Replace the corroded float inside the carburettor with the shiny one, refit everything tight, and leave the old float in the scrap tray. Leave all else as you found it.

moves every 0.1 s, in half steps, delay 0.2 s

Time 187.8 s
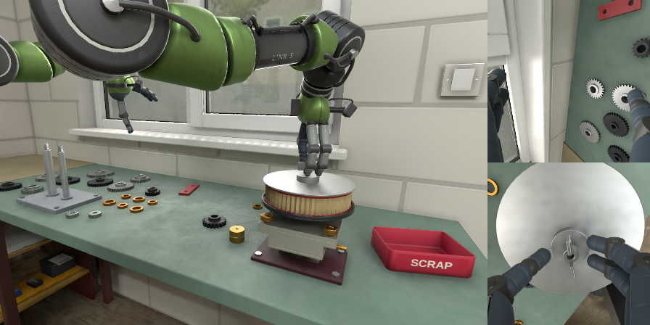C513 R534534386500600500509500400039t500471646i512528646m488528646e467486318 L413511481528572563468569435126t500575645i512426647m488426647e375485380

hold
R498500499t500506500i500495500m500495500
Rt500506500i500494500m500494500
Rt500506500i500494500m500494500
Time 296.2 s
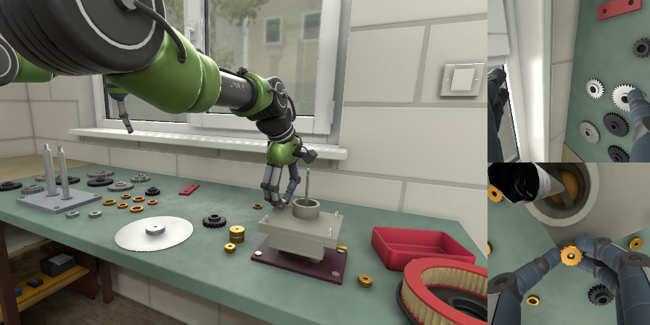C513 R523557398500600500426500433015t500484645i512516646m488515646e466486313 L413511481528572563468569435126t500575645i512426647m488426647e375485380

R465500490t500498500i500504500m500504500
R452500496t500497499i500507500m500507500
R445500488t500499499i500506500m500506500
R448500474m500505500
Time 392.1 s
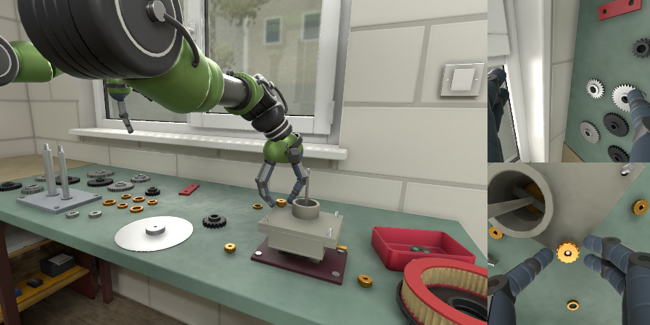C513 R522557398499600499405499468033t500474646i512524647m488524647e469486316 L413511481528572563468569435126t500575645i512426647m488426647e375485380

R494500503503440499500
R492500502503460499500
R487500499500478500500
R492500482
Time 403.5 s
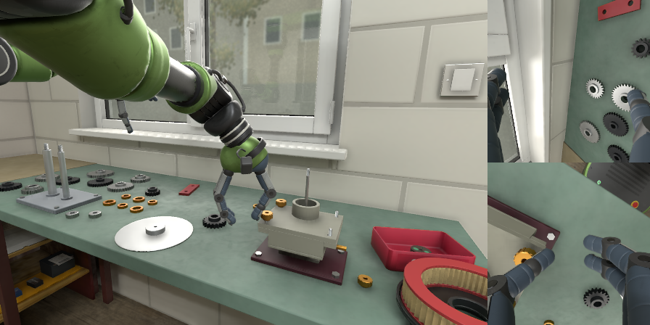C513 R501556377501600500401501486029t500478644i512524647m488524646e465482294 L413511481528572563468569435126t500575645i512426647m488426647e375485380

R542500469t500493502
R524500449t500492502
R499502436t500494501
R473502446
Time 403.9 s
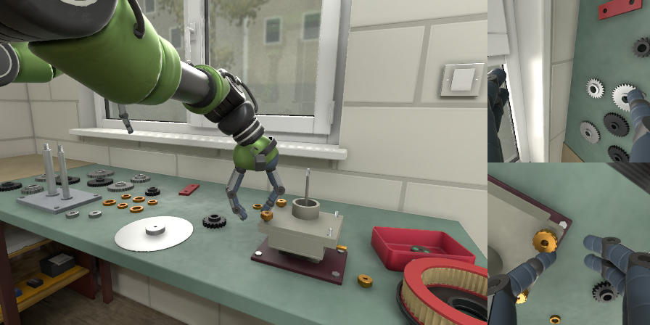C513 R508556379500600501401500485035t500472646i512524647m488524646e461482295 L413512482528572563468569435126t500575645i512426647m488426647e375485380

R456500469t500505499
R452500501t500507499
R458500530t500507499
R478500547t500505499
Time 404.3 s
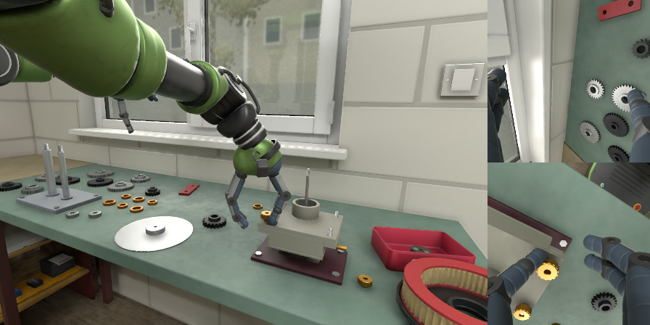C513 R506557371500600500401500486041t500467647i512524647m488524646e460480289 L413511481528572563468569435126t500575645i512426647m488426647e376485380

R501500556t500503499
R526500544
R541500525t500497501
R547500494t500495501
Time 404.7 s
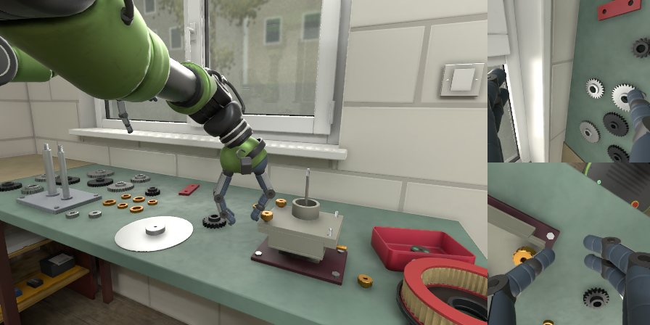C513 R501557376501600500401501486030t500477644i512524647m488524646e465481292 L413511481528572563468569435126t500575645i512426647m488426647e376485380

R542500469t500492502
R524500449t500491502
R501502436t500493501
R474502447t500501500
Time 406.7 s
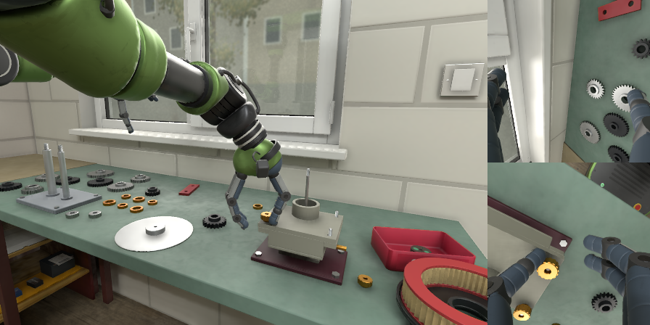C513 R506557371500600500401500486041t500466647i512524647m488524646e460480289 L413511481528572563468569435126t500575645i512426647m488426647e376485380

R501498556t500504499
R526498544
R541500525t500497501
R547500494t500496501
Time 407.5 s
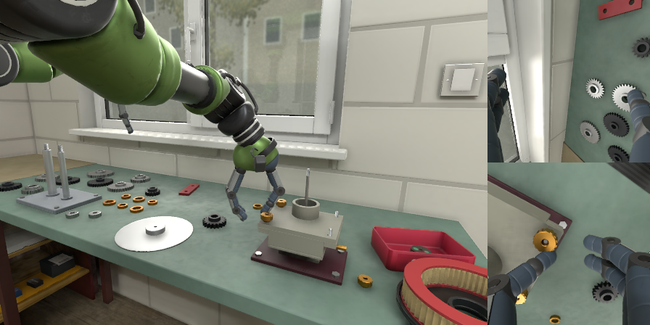C513 R507557380500600501401500485031t500476645i512524647m488524646e463482296 L413512482528572563468569435126t500575645i512426647m488426647e375485380

R516498495t500502500
Rt500504500
hold
hold
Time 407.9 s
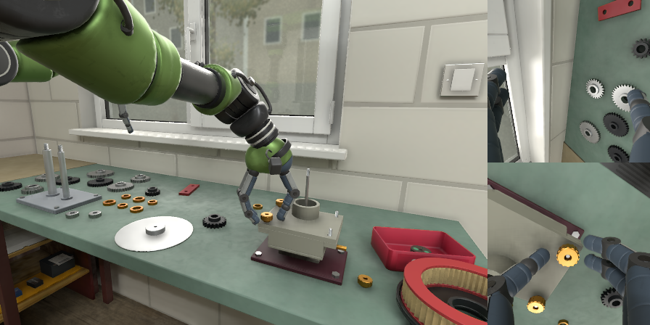C513 R513557376500600500401500486036t500471646i512524647m488524646e460482297 L413511481528572563468569435126t500575645i512426647m488426647e376485380

hold
R486500497
R474500493
R469500478
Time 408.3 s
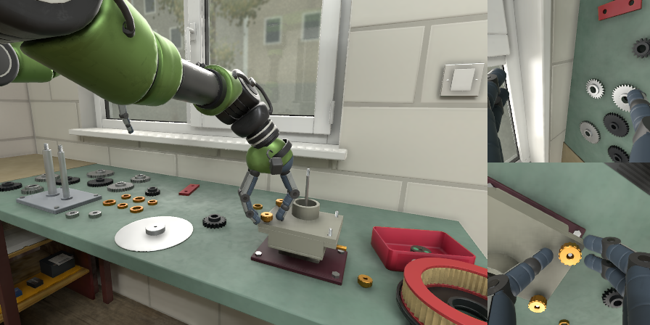C513 R513557376500600500401500486033t500474646i512524647m488524646e460482297 L413512482528572563468569435126t500575645i512426647m488426647e376485380

R469500465
R461500463t500504499
R453500474t500507498
R449500501t500510498
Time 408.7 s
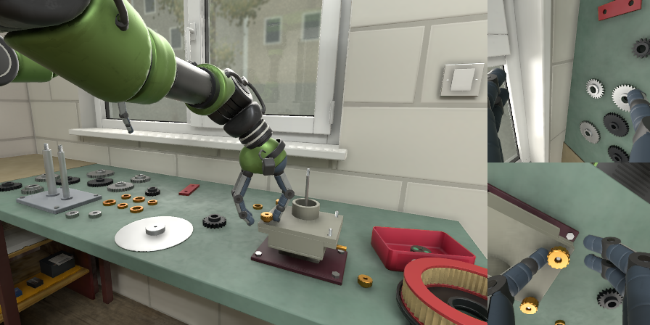C513 R509557374501600500401501486038t500469647i512524647m488524646e460481293 L413511481528572563468569435126t500575645i512426647m488426647e376485380

R455500528t500511497
R477500546
R499500552t500503499
R523500540t500499501
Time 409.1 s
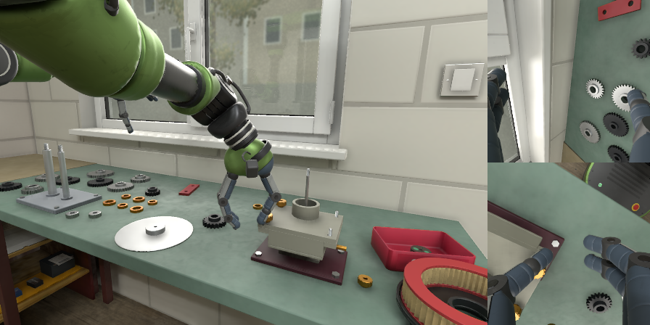C513 R502557372501600500401501486031t500476645i512524647m488524646e463480289 L413511481528572563468569435126t500575645i512426647m488426647e376485380

R540500522t500497501
R547498506t500497501
R543498492t500495501
R523500462t500495501
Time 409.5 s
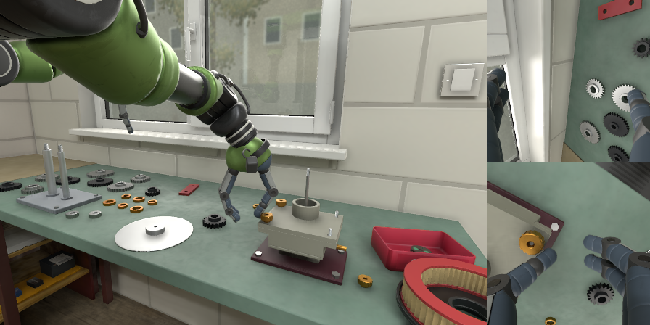C513 R505557380500600500401500486028t500479644i512524647m488524646e464483297 L413512482528572563468569435126t500575645i512426647m488426647e375485380

R502500439t500496501
R474500440
R456500451t500504500
R461500463t500509499
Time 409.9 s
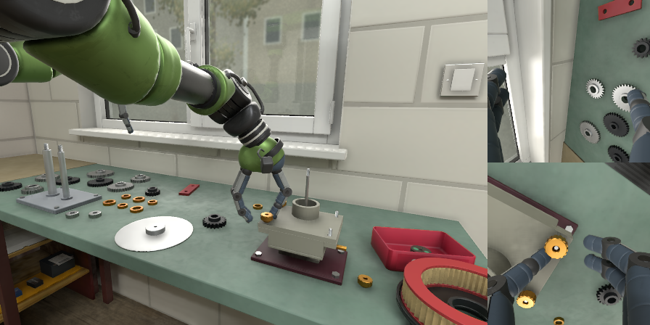C513 R509557376500600500401500485040t500467647i512524647m488524646e460481293 L413512482528572563468569435126t500575645i512426647m488426647e376485380

R485500469t500513498
R522500489t500512498
R550500509t500504499
R553498527t500499500
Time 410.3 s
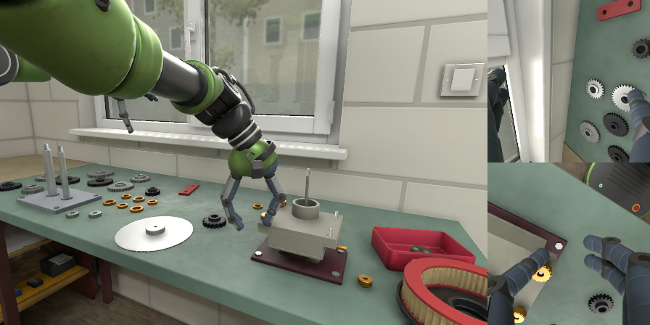C513 R505557369500600500401500486033t500474646i512524647m488524646e459479288 L413511481528572563468569435126t500575645i512426647m488426647e376485380

R540500536t500498500
R512498545
R485500544
R473498508
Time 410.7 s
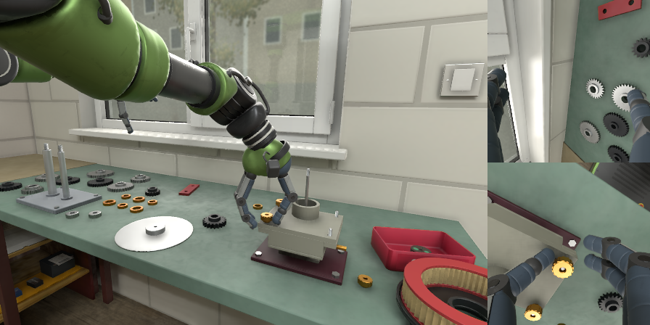C513 R512557374500600500401500486032t500475645i512524647m488524646e459482296 L413512482528572563468569435126t500575645i512426647m488426647e376485380

R470498467
R463500452
R453500458
R462500465t500510499
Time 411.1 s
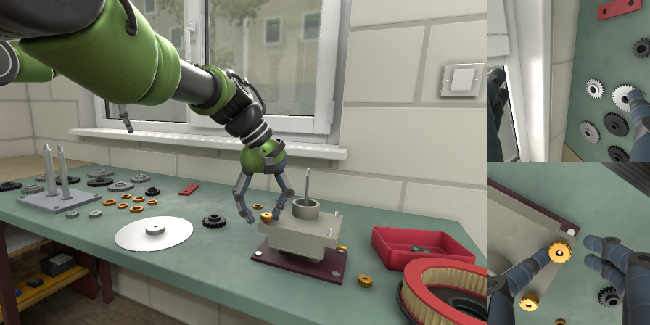C513 R509557375501600500401501485039t500468646i512524647m488524646e460481292 L413512482528572563468569435126t500575645i512426647m488426647e376485380

R484498471t500514498
R522500489t500511498
R550500509t500502499
R556500526t500498500
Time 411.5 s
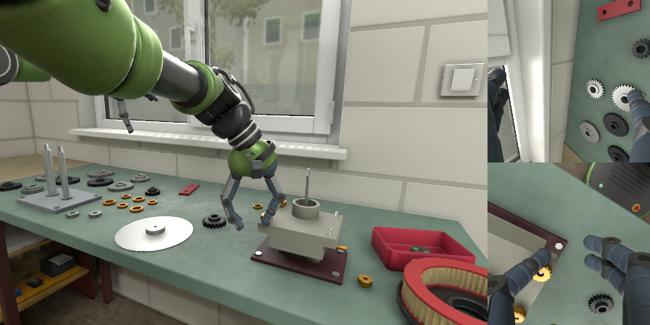C513 R504557369500600500401500486033t500474646i512524647m488524646e460479288 L413511481528572563468569435126t500575645i512426647m488426647e376485380

R541500537
R512498545t500498501
R484498546
R473498508
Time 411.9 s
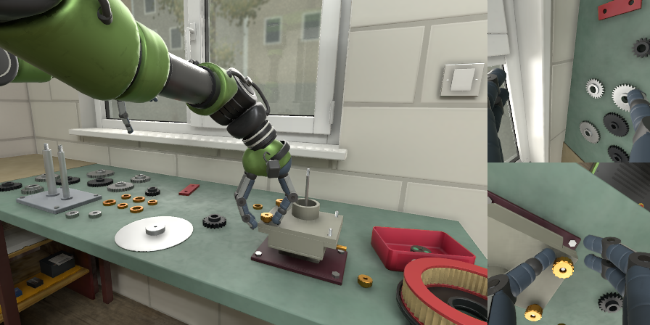C513 R512557373500600500401500486031t500476645i512524647m488524646e458481294 L413512482528572563468569435126t500575645i512426647m488426647e375485380

R470498467
R461500451
R453500458
R462500465t500510498
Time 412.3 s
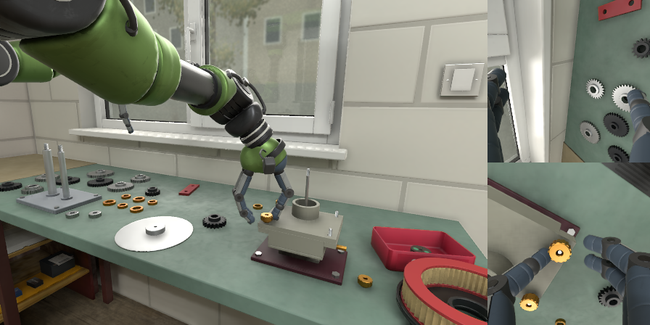C513 R510557376501600500401501486037t500470647i512524647m488524646e461482295 L413512481528572563468569435126t500575645i512426647m488426647e376485380

R484500471t500514497
R522500489t500512497
R551500507t500502499
R556498526t500498501
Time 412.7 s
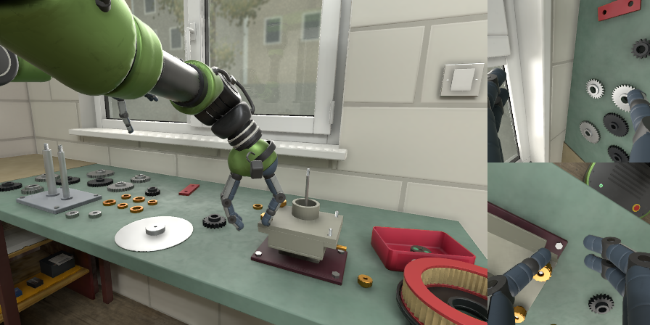C513 R505557369500600500401500486031t500476645i512524647m488524646e459479288 L413511481528572563468569435126t500575645i512426647m488426647e376485380

R543500533
R522500535
R505500528t500499500
R498498517t500499500
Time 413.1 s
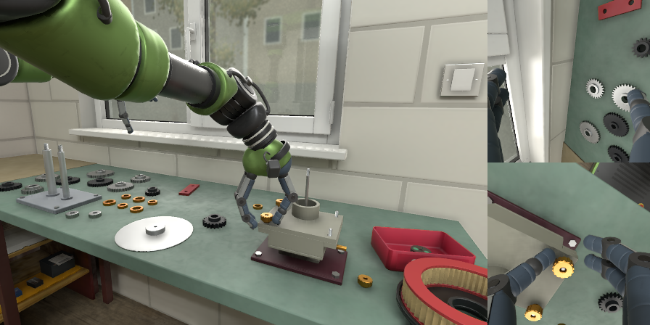C513 R512557373500600500401500486031t500476645i512524647m488524646e459482296 L413512482528572563468569435126t500575645i512426647m488426647e376485380

hold
hold
hold
hold
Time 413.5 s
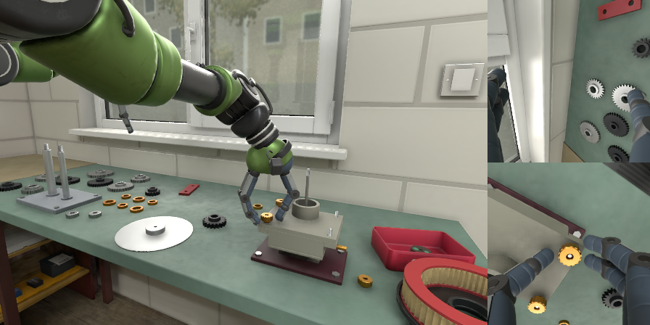C513 R513557376500600500401500486032t500475645i512524647m488524646e460482297 L413511481528572563468569435126t500575645i512426647m488426647e376485380

R495500509
R491500516
R485500519
R481500510
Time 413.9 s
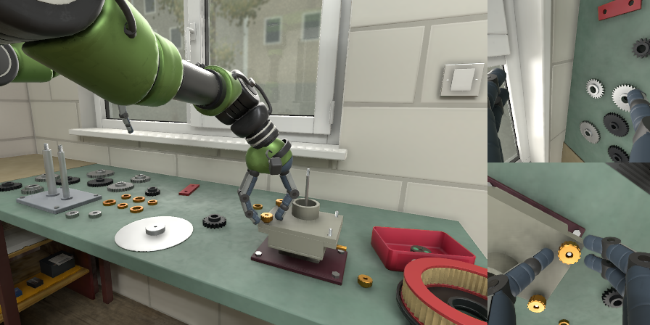C513 R512557378500600500401500486032t500475645i512524647m488524646e461483298 L413511481528572563468569435126t500575645i512426647m488426647e376485380

R480498478
R476498448
R465498444
R454500454
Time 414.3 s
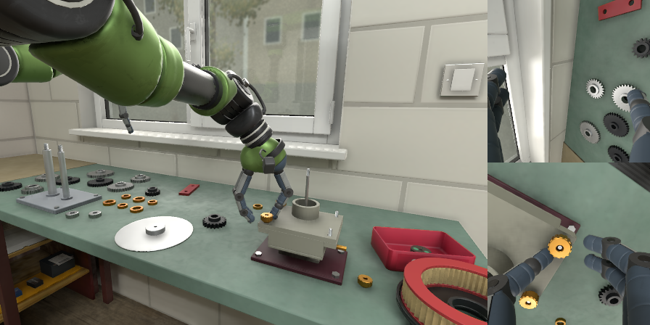C513 R510557378500600500401501486034t500473646i512524647m488524646e462483297 L413512482528572563468569435126t500575645i512426647m488426647e376485380

R463502464t500510498
R483502468t500516498
R520500488t500514498
R550498509t500504500
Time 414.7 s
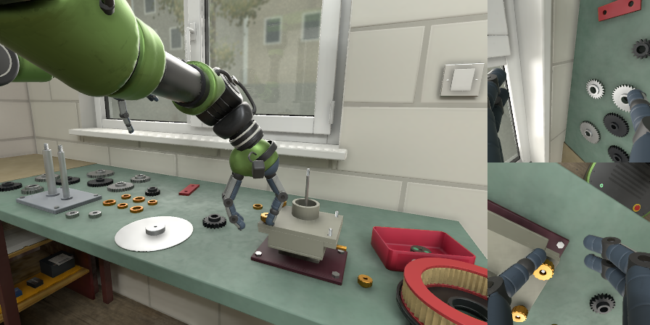C513 R505557369500600500401500486034t500473646i512524647m488524646e460479288 L413511481528572563468569435126t500575645i512426647m488426647e376485380

R555498528t500498500
R541500537
R512500545
R485498544
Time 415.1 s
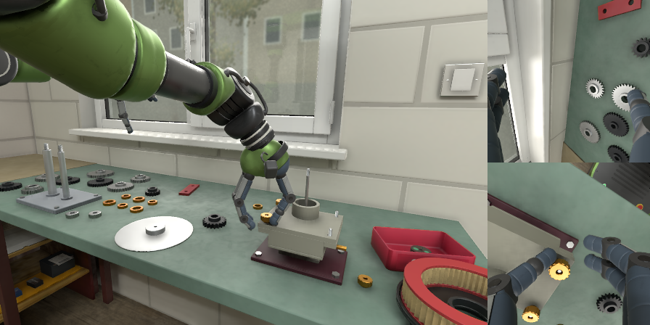C513 R511557372500600500401500486030t500477645i512524647m488524646e458481292 L413512481528572563468569435126t500575645i512426647m488426647e375485380

R473498508
R470498467
R463500452
R453500458
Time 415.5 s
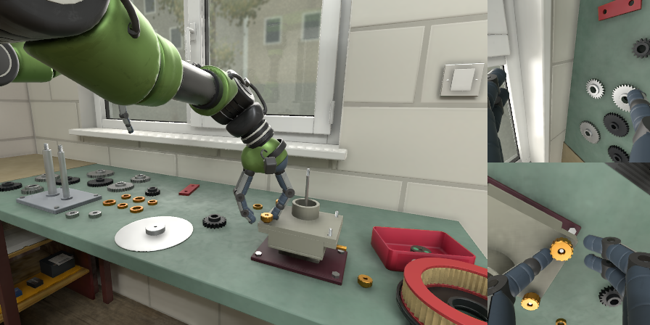C513 R510557376501600500401501486037t500470646i512524647m488524646e461482295 L413511481528572563468569435126t500575645i512426647m488426647e376485380

R462500465t500510499
R484500471t500515498
R522500489t500513498
R551500507t500503499
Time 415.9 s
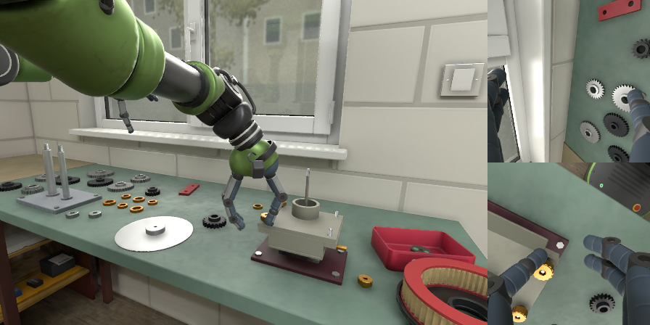C513 R505557369500600500401500486033t500474646i512524647m488524646e460479288 L413511481528572563468569435126t500575645i512426647m488426647e376485380

R556500526t500498500
R541500537
R511498547
R484498546
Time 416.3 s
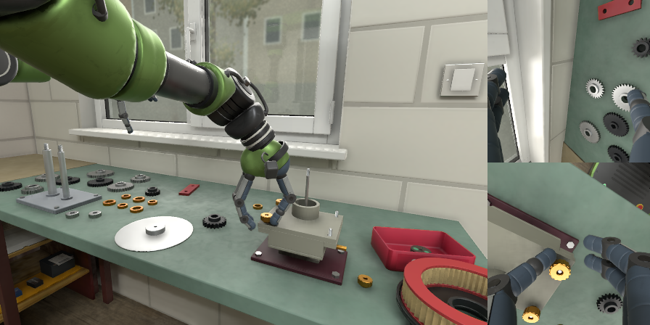C513 R511557372500600500401500486030t500477645i512524647m488524646e458481292 L413512481528572563468569435126t500575645i512426647m488426647e375485380

R471498507
R470498467
R461500451
R453500458
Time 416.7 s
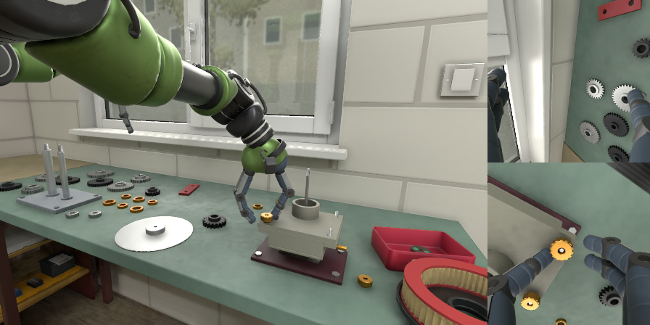C513 R510557376501600500401501485037t500470646i512524647m488524646e461482295 L413512482528572563468569435126t500575645i512426647m488426647e376485380

R461500463t500510499
R485500469t500515498
R522500489t500514498
R550500509t500503499
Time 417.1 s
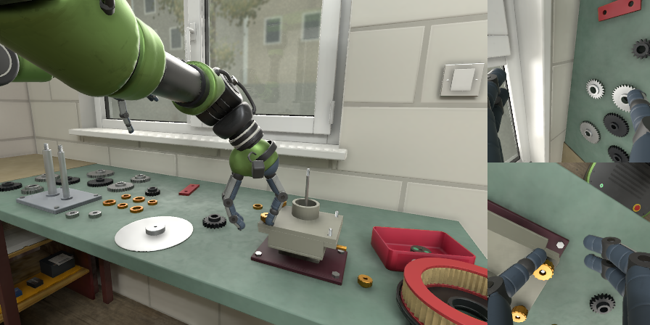C513 R505557369500600500401500486034t500473646i512524647m488524646e460479288 L413511481528572563468569435126t500575645i512426647m488426647e376485380

R556498526t500499500
R541500537t500496501
R512498545
R484500546
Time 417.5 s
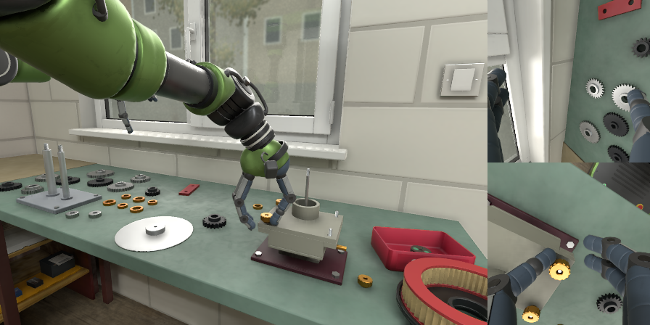C513 R512557373500600500401500486031t500476645i512524647m488524646e458481294 L413512482528572563468569435126t500575645i512426647m488426647e375485380

R471498507
R470498467
R463500452
R453500458t500505499
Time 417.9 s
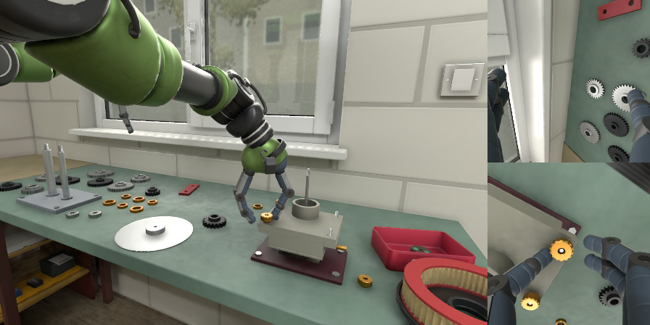C513 R510557376501600500401501485037t500470647i512524647m488524646e461482295 L413512481528572563468569435126t500575645i512426647m488426647e376485380

R463500464t500510498
R483500468501500503500t500515497
R522500489t500514497
R550500509t500503499
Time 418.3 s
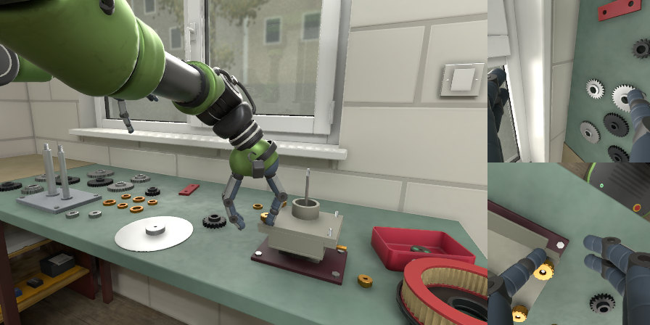C513 R505557370501600500401501486037t500471646i512524647m488524646e461480289 L414511481528572563468569435126t500575645i512426647m488426647e376485380

R555500528t500499501
R543500533t500497501
R523498533t500497501
R505500528
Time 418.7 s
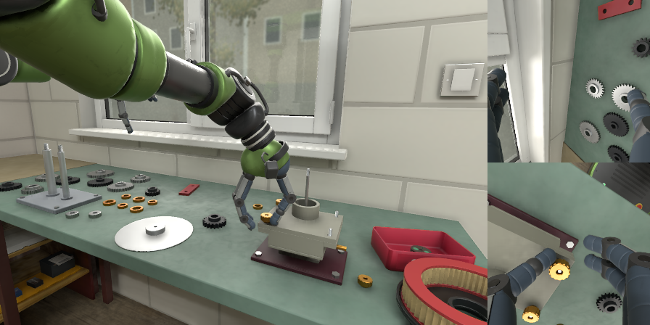C513 R511557372499600500401499486030t500477645i512524647m488524646e458481292 L413512481528572563468569435126t500575645i512426647m488426647e375485380

R498500517
hold
hold
hold
